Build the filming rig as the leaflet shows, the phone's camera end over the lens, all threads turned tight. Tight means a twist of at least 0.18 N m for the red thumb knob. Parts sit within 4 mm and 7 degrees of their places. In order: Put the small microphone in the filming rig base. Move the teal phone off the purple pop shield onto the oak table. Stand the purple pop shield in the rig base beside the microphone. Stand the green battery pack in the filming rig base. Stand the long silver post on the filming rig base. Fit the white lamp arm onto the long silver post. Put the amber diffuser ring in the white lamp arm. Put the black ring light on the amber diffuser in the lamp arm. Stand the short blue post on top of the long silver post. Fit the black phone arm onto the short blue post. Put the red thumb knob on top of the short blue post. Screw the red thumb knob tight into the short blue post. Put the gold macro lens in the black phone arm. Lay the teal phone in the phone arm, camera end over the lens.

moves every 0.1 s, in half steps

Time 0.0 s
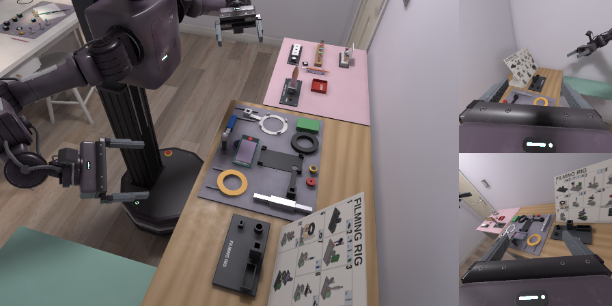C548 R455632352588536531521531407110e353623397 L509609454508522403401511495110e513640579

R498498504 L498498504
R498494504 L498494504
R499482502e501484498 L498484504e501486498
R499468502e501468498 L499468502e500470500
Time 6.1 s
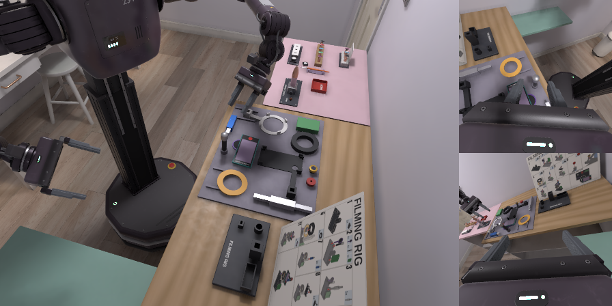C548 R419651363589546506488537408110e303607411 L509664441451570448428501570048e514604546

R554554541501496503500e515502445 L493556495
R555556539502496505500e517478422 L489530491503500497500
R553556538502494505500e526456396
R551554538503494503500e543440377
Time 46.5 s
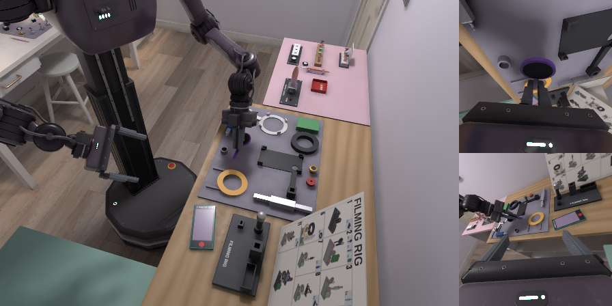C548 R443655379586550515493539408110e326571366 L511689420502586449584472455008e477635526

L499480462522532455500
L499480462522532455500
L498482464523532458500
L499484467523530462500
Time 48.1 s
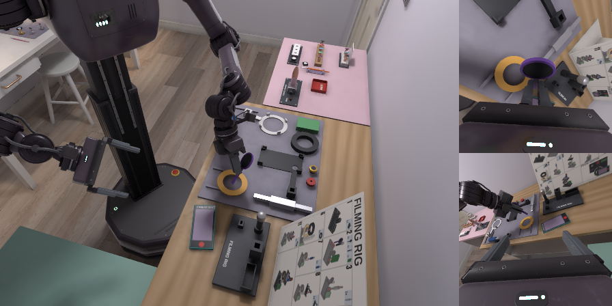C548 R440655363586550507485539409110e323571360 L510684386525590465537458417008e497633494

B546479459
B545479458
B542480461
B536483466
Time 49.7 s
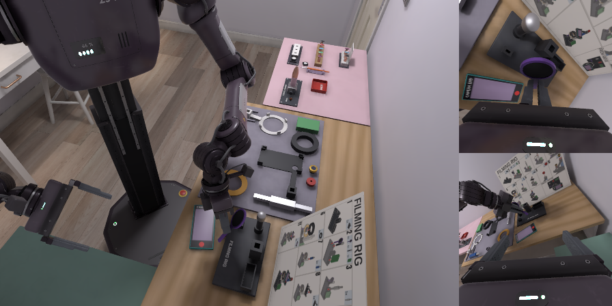C548 R429655331587550493471539413110e312571347 L502683342519590462523458412008e508633447

L507498509505506489500
L512498516509512474500
L519498526516516459500
L523496536521520448500
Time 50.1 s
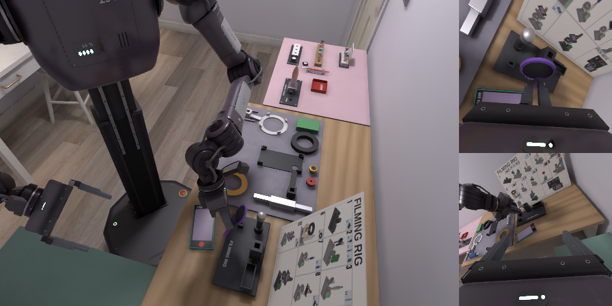C548 R429656331587550493471539413110e312571347 L504683346537587467505463407008e513629445

L526494540525522443500
L527496542528522445500
L525500542532520446500
L523506538533516449500
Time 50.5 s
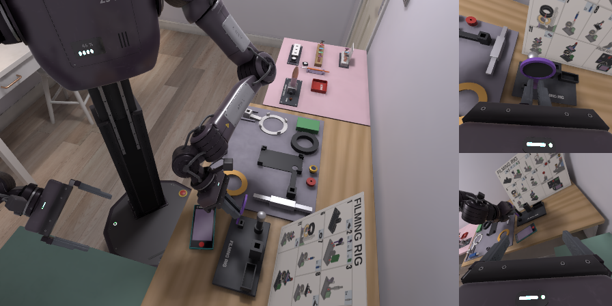C548 R429655331587550493471539413110e312571347 L510683354566571476478488403008e521622438

L513524525524510465500
L507538514512506481500
L503526508
R501498503 L502508505
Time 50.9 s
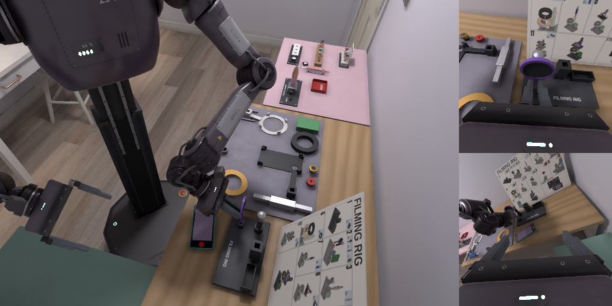C548 R429656331587550493471539413110e312571347 L512689357574564480474500404008e521621431

L501500503500500500500
hold
hold
hold
L499500502499500502500
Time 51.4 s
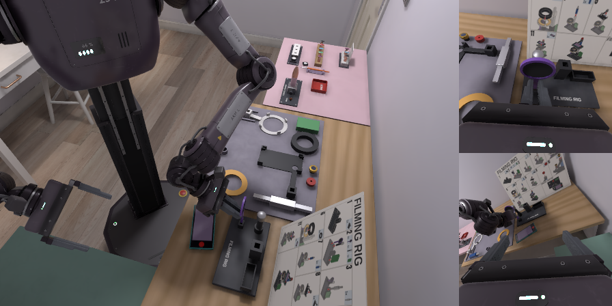C548 R429655331587550493471539413110e312571347 L512689357575563480474500404008e520621431

L499502502
L501504503
L501504503
L499504502
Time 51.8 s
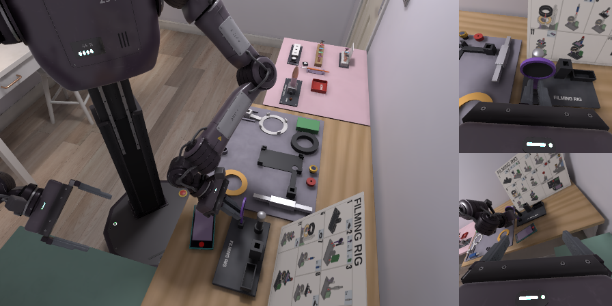C548 R429655331587550493471539413110e312571347 L512690357574564480474500404008e521621431

L499506502
L501506503
L501504503
L501506503
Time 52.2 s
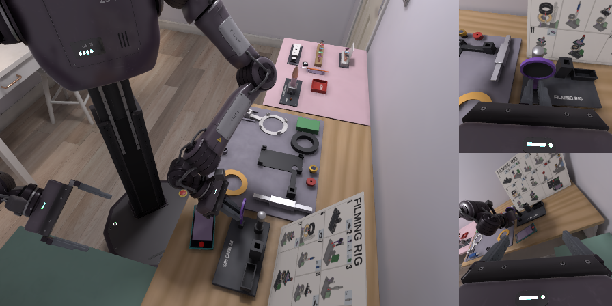C548 R429655331587550493471539413110e312571347 L512691357574564480474500404008e520621430

L501508503
L501510503
L500510500
L501510503
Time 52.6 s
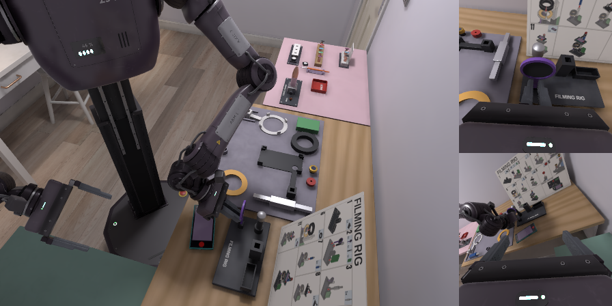C548 R429655331587550493471539413110e312571347 L512694357574564480474500404009e520620428

L501510503
L501508503
L499508502499500502500
hold
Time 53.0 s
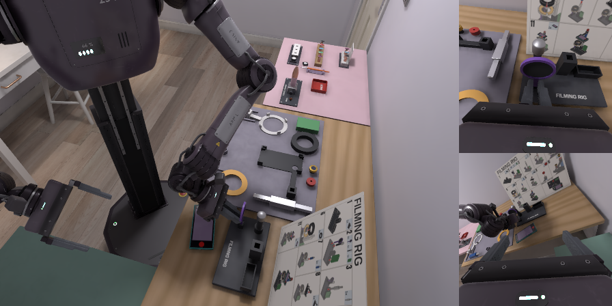C548 R429655331587550493471539413110e312571347 L512695357574564480474500404009e520620427

L501502503
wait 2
L499500502
L499500502500500500515
hold
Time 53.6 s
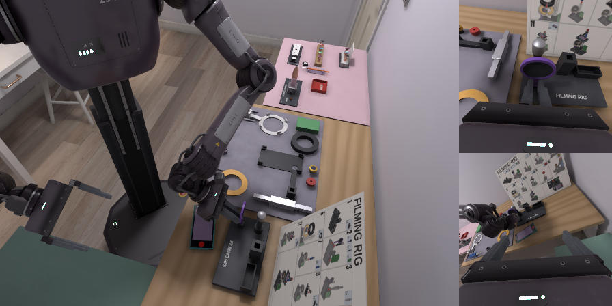C548 R429655331587550493471539413110e312571347 L512695357574564480474500404008e520620427

hold
L499498502499500502500
L501498503
hold
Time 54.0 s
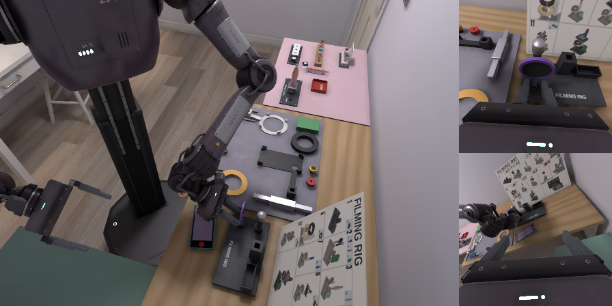C548 R429655331587550493471539413110e312571347 L512695357574564479474499404023e520620427

L498496504
L487484505
L471472511
L460460522
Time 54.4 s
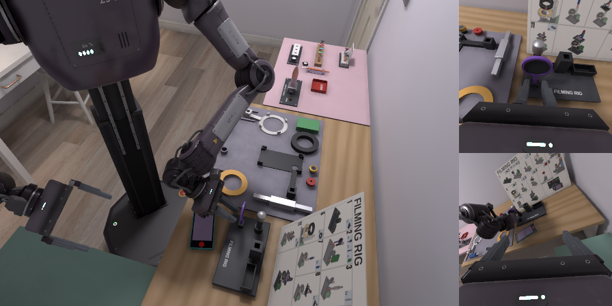C548 R429655331587550493471539413110e312571347 L507691358574564479474499404023e519622429

L463454534500500504500
L503466563502500512500e521496577
L549482589505500518500e545470607
L572494599506500520500e548454621
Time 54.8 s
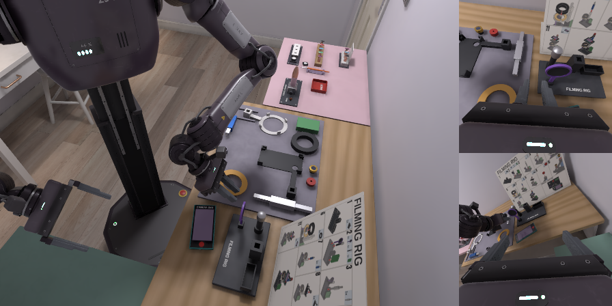C548 R429655331587549493471539413110e312571347 L511685373567572481474499404023e523621446

L579500600506500522500
L578500597506500522500
L575498594506500520540
L575498594505500519540e519410582
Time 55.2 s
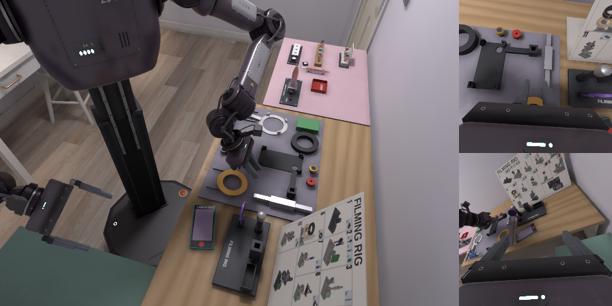C548 R429655331587550493471539413110e312571347 L528685394554583484474499404023e530607472

L576498596506498522540e535384559
L576498596506498522540e532368542
L575500598506500522535
L575500598506500522500
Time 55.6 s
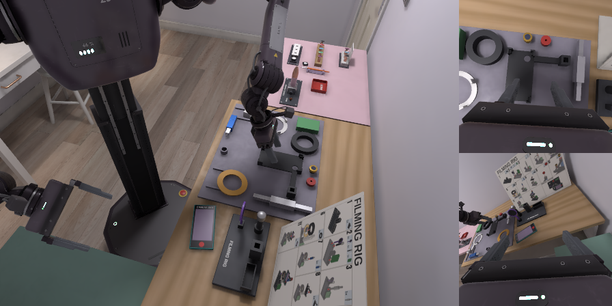C548 R429655331587550493471539413110e312571347 L545685414540591488474499403067e536578483

L576498596506500520500
L574496596506500522500
L572496595506500522500
L572496595506500522500
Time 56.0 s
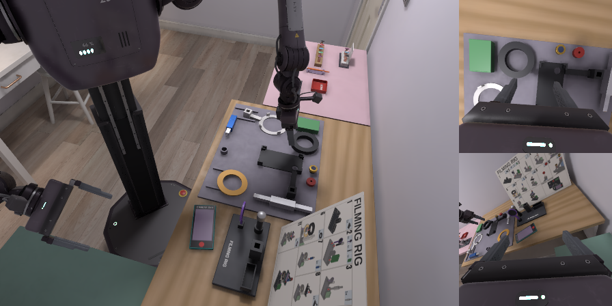C548 R429655331587550493471539413110e312571347 L562684435524597493474499403074e536555482

L573496597506500522500
L573496597506500522500
L571496597506500522500
L568502593506500520500
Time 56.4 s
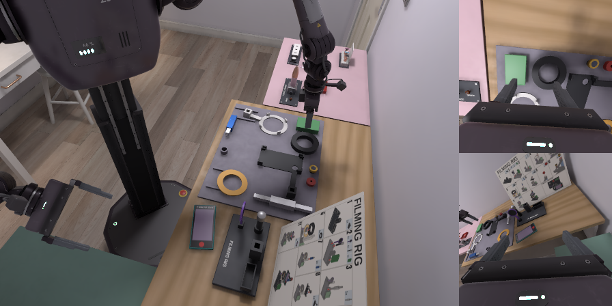C548 R429655331587550493471539413110e312571347 L579684456508600497474499403074e536551481

L562512584506500520500
L541528555503500512500
L517538527502498505500
L502526510
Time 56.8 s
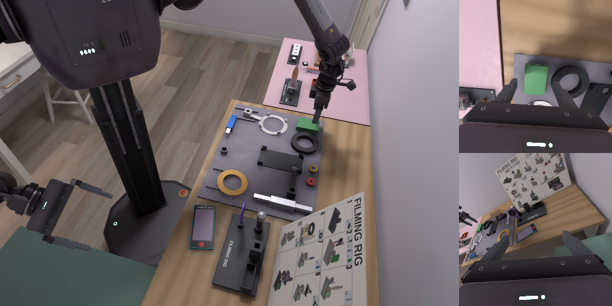C548 R429655331586550493471539413110e312571347 L587691466499600499475499403074e537564482

hold
L497498501
hold
L497502501
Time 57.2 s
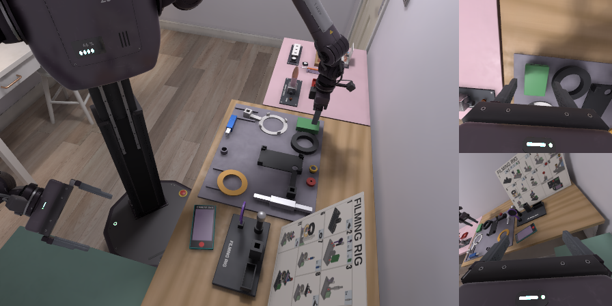C548 R429655331587550493471539413110e312571347 L586691467500600500475500403074e537566482

L497522501
L495544498
L492554499
L496554500
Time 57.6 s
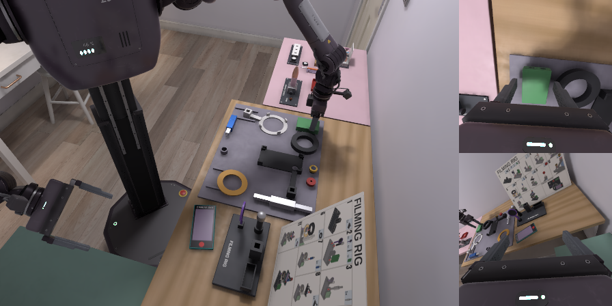C548 R429655331587550493471539413110e312571347 L586701466500600500475500403074e536576484

L497540501
L498524499
L497508501
hold
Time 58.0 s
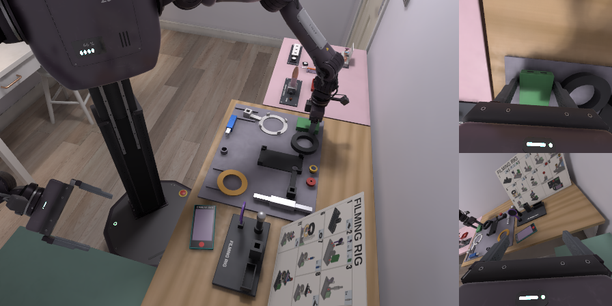C548 R429655331587550493471539413110e312571347 L586706466500600500475500403074e535584483

hold
L497498501501500498472
hold
L498498499500500500500
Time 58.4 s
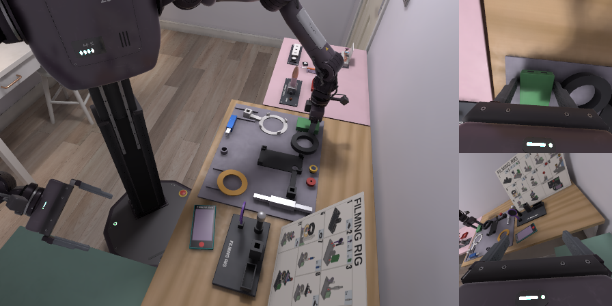C548 R429655331587550493471539413110e312571347 L586706466500600500475500403074e535583483

hold
hold
hold
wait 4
L496496500
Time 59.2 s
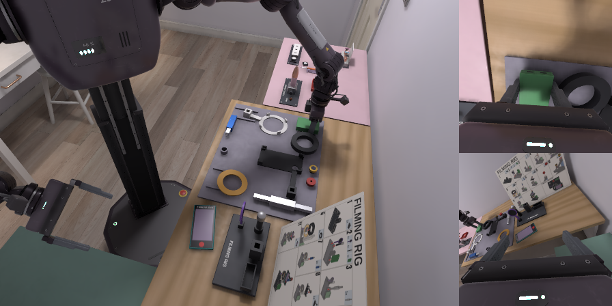C548 R429655331587550493471539413110e312571347 L586706466500600500475500403059e535584483

hold
hold
hold
L497476501
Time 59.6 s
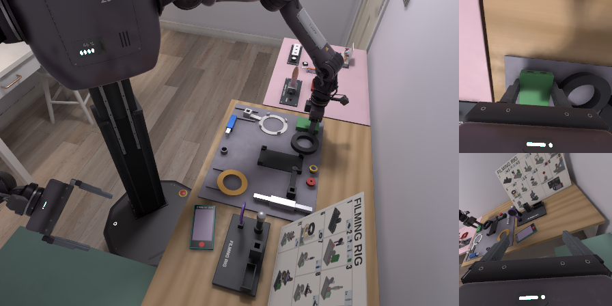C548 R429655331587550493471539413110e312571347 L586706466500600500475500403059e535583483

L496456498
L491440490500500496500
L484434471497500492500
L471438442496500485500
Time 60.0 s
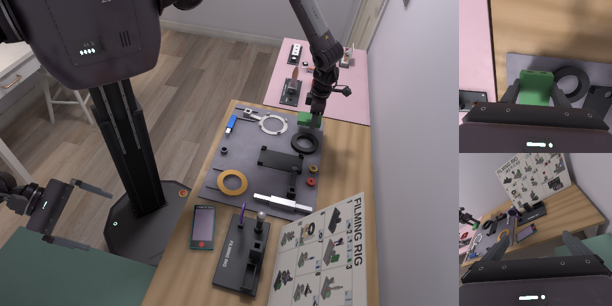C548 R429655331587550493471539413110e312571347 L584693461505600499475500403059e537567483

L460448413493500475500
L454454399491500470500
L453456397491500470500
L453458397491500470500
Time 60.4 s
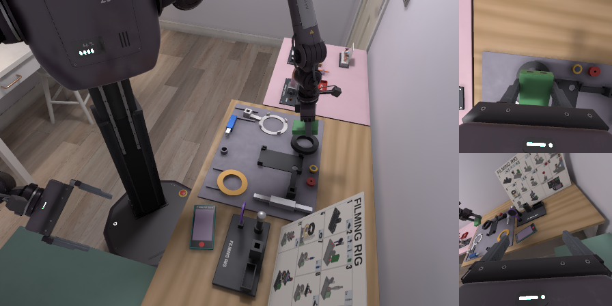C548 R429655331587550493471539413110e312571347 L574683439527596493475500403059e537553479

L454460395491502470500
L454462395491502470500
L454464395491500470500
L455464393491500470500
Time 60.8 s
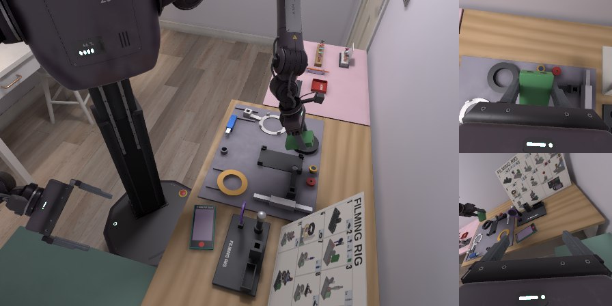C548 R429655331587550493471539413110e312571347 L564676416548587487475499403059e537559481

L454466395492500468500
L454466395490500467500
L456468400492500468500
L463476419493500475500
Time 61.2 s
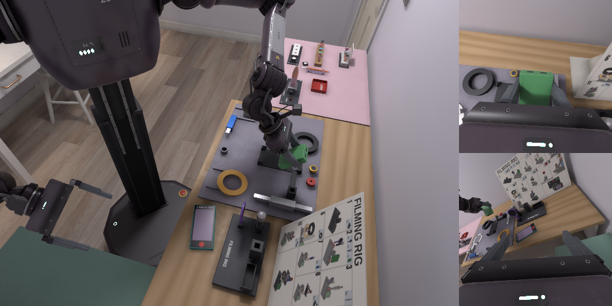C548 R429655331587550493471539413110e312571347 L555669393566573482474499403059e534588481

L471482442495502482500
L477486453496502485500
L478486455496500485500
L479486454496500485500
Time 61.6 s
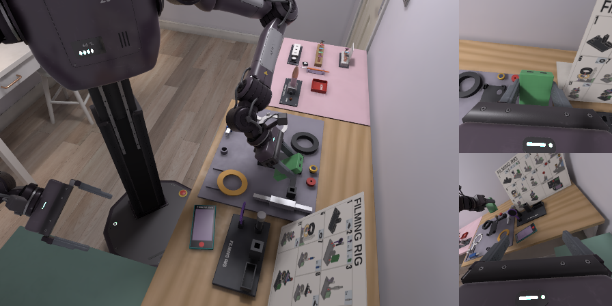C548 R429655331587550493471539413110e312571347 L549666382574564480474499403059e536595472

L476486450496500485500
L475486448496500485500
L475486448496500485500
L470484434494500480500
